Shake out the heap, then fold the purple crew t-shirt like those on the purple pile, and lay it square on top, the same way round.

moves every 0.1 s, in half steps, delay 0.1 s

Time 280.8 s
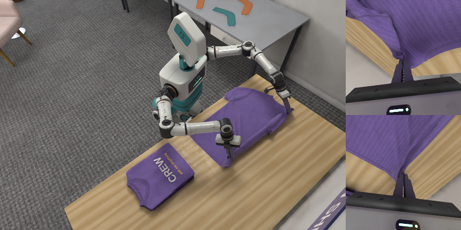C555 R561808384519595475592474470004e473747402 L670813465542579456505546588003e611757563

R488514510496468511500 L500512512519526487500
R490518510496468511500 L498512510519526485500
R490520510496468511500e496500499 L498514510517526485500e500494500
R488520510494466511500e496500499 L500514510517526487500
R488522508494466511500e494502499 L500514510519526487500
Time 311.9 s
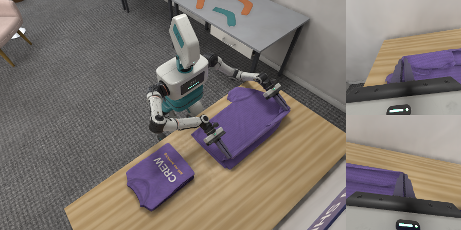C555 R560810385555540427421497438004e459749411 L666811468556540427420500439007e599826571

R493522513493502495500e520504502 L492516511493500495500
R495524513493500495500e536478513 L492518509493500495500
R499524514495500495500e556452527 L495520507493500495500
R498526510496500497500e579432546 L495520505493498497500
R495524503494502499500e580440550 L495522505494498497500
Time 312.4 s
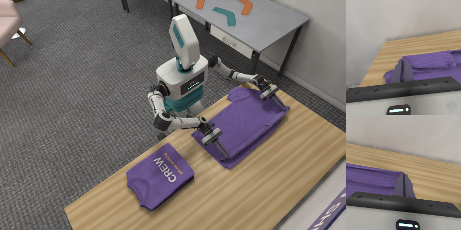C555 R558817389558532425422497438004e471743416 L664816471558531425421499439007e590832576

R496522499496504499500e560472536 L495524503
R500522502e535498517 L498522502498500498500
R502516502500502500500e519508506 L500516500
R500512502e510508500 L500510500
Re506504501
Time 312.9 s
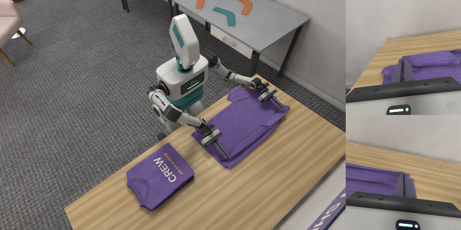C555 R558821389557530423420496440004e481740421 L664820471558529424421500439007e586834578

hold
hold
hold
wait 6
Le506492509
Le523474531
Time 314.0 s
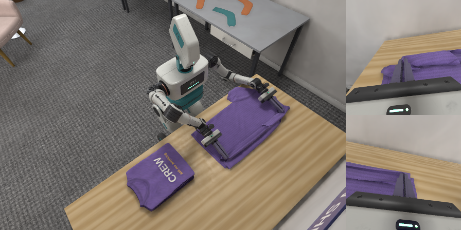C555 R558822390557530423421496439004e481740421 L664821471558529424421500439007e586834578

Le536456546
Le540446546
Le541442542
Le540440538
Le537440531
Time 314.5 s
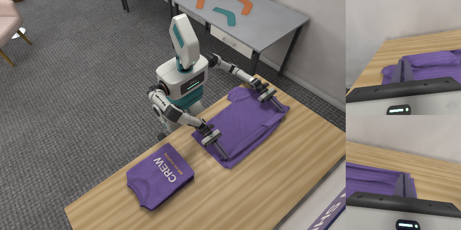C555 R558822390557530423421496439004e481740421 L664821471559529424421500439007e595823588

Le534440527
Le531442520
Le522456514
hold
hold
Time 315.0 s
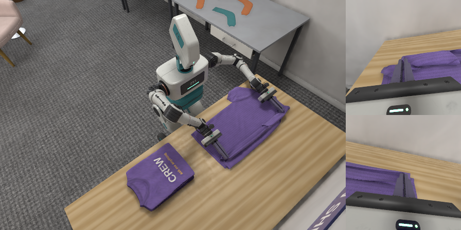C555 R558822390557530423421496439004e481740421 L664821471558529424421500439007e603808594

hold
R501498496504500501500e485498493 L503496496506502503500
R501494492509500504500e469490490 L505494495511502508500
R502488490517500509500e455480489 L508488491516500513500
R504482489522500514500e447476492 L510486492521500516500
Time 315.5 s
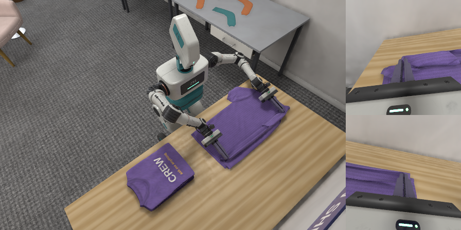C555 R558821389556533425421497439004e478740420 L664820470557533425420500440007e606804593

R504480489526500515500e446476494 L510484492525500517500
R504482491526500513500e454482495 L510486492523500517500
R503484493520500510500e469484500 L506486491518500514500
R503488494513500507500e482492501 L503490493514500511500
R501494496507500503500e488500498
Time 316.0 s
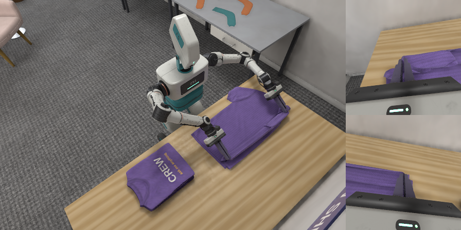C555 R559816386551556435421500439004e465734418 L667816468550557434420500439007e614797581

hold
R500500500500502500500
hold
hold
hold
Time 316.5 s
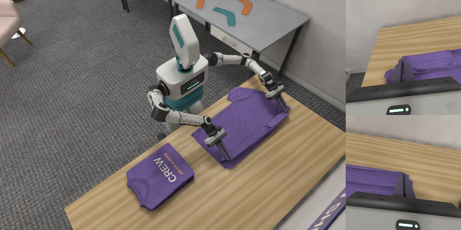C555 R560816386550558436421501439004e465734418 L667816467549559436420500439007e614797581

Le502492502
Le506472509
L500498500e510458512
Le510454512
Le506462511
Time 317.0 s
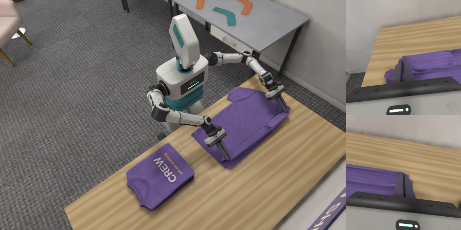C555 R560816386550558436421501439004e465734418 L667816467549559435421500439007e616792582

Le504466509
Le505466505
Le503470505
Le503470505
Le504470503
